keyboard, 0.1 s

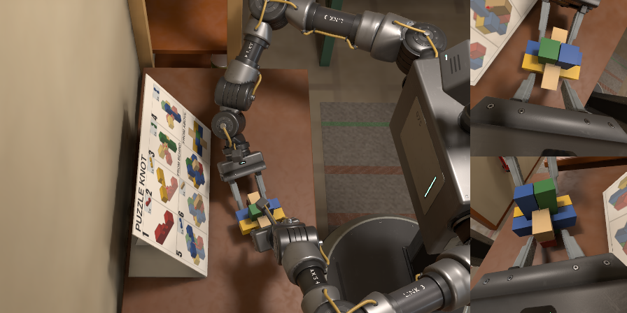R 59 1579 766, 29 55 -78, -94 -1 -35, 52. L 93 1546 675, -18 85 49, 94 0 35, 52. Base. Camera 2440, 1 87 50, 100 -1 0

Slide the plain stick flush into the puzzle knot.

R> a1 r1 w2 L> d1 r2 s1
